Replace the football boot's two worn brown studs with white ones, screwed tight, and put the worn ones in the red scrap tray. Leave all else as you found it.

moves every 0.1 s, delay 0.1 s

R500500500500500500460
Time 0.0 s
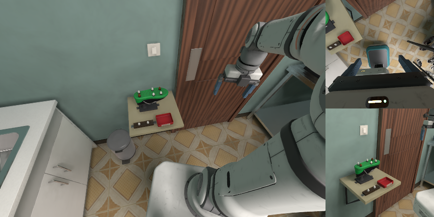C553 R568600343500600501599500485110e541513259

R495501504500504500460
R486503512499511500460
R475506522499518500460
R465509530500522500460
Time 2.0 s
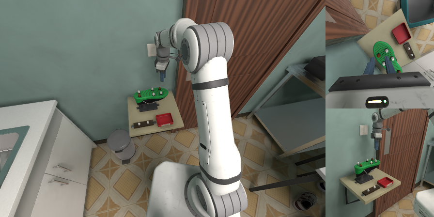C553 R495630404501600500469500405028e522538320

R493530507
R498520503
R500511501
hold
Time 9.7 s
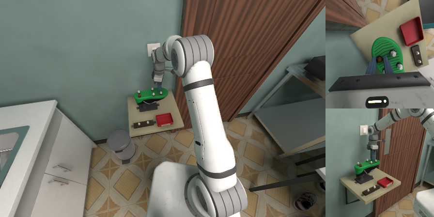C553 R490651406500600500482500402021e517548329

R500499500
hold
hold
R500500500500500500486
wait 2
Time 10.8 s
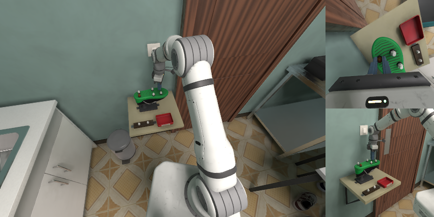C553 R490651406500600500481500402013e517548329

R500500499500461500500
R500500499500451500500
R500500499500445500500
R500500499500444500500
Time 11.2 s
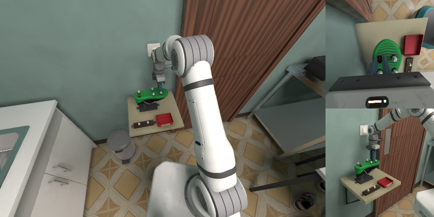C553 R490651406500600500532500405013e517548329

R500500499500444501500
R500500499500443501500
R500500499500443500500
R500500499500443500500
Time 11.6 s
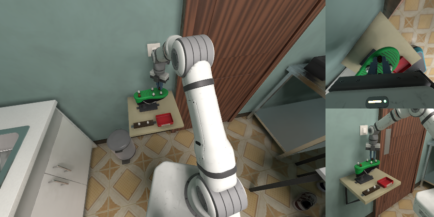C553 R490651406500600500591501460013e517548329

R500500499499443500500
R500500499499444500500
R500500499500444500500
R500500499500443501500
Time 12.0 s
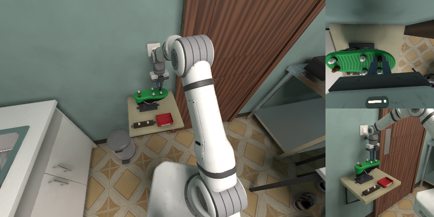C553 R491651406500600500591500541013e517548329

R500500499499443500500
R500500499499443500500
R500500499500443500500
R500500499500444501500
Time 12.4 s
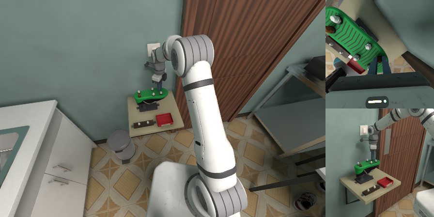C553 R491651406500600500531500595013e517548329

R500500499499444500500
R500500499499443500500
R500500499500447500500
R500500499500454501500
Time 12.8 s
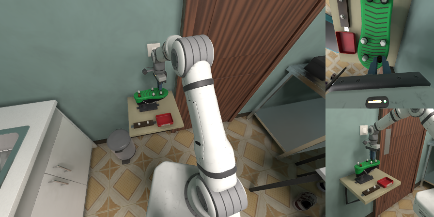C553 R491651406500600500450500587013e517548329

R500500499500468500510
R500500499499485500508
hold
R500499500
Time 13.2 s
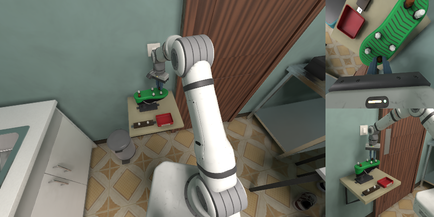C553 R490651406500600500416500554020e517548329

hold
hold
hold
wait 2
R500500500501512500500
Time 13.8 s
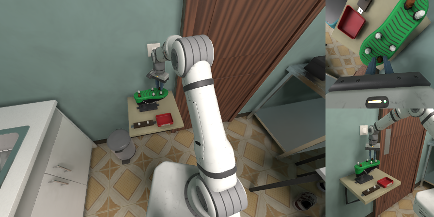C553 R490651406500600499416500554021e517548329

R500500500501527500500
R500500500500541500500
R500500500499551500500
R500500500500555500500
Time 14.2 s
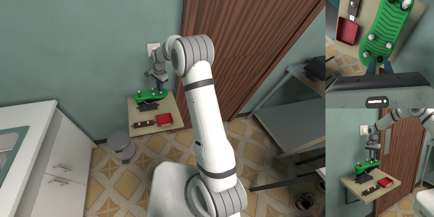C553 R490651406500600500440500580021e517548329

R500499500500556499500
R500499499500557499500
R500500500500557500500
R500500500500557500500
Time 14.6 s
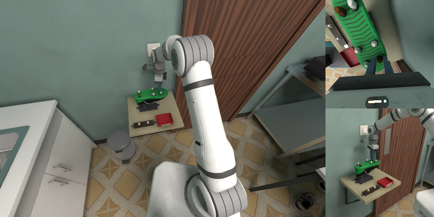C553 R490651406500600500518500598021e517548329

R500499500500557500500
R500500500500556500500
R500500499500556500500
R500500499500557500500
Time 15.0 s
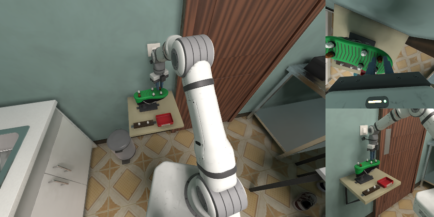C553 R490651406500600500585500553021e517548329

R500499500500557500500
R500499500499557500500
R500500500499556500500
R500500500500556499500
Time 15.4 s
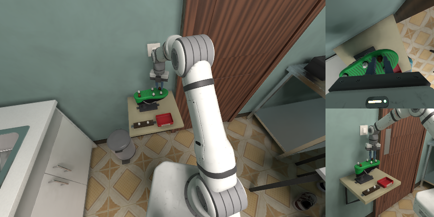C553 R490651406500600500596500472021e517548329

R500500500500557499500
R500500500500557500500
R500500500500555500500
R500499500500546500500
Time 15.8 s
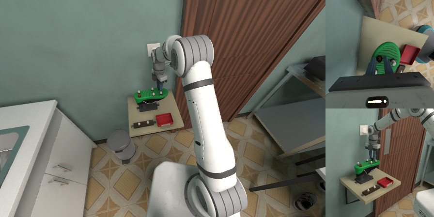C553 R490651406500600500544500410021e517548329

R500499500500534499500
R500500500500519499500
hold
hold
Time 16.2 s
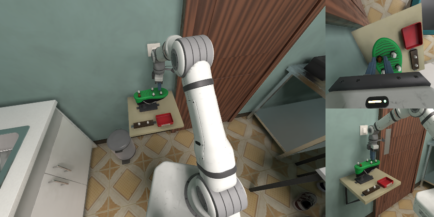C553 R490651406500600499494499400021e517548329

hold
R500500500500500500486
hold
hold
hold
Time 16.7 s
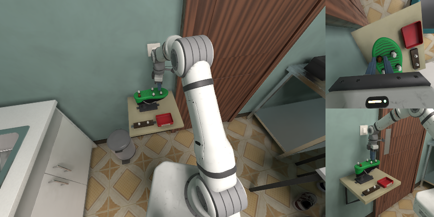C553 R490651406500600499493499400019e517548330

hold
hold
R500499499500493501500
R500499499500481501500
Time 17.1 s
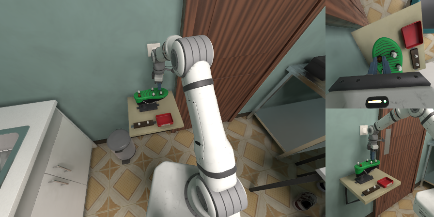C553 R490651406500600500494500400013e517548329

R500499499500467500500
R500499499500454500500
R500499499500446501500
R500499499500444501500
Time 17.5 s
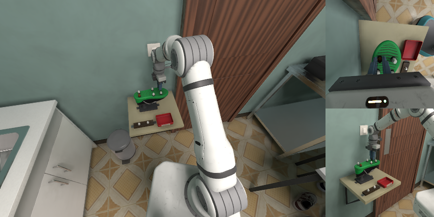C553 R490651406500600500547500412013e517548329

R500499499500444501500
R500499499500443500500
R500499500499443500500
R500499500499443500500
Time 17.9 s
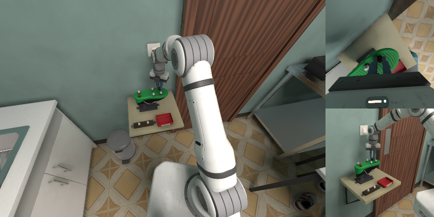C553 R490651406500600501597500475013e517548329

R500499500499444501500
R500499500500444501500
R499499500500443501500
R499499499500443500500
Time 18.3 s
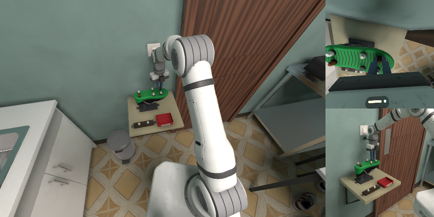C553 R491651406500600500584500555013e517548329

R499499499499443500500
R499499499499443500500
R499498499499443500500
R499498499499444500500
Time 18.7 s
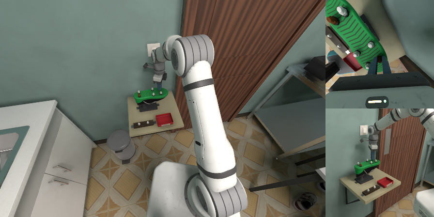C553 R491651406500600500515500599013e517548329

R499498499499444501500
R499497499500443501500
R499497499500449500500
R499497499500459500500
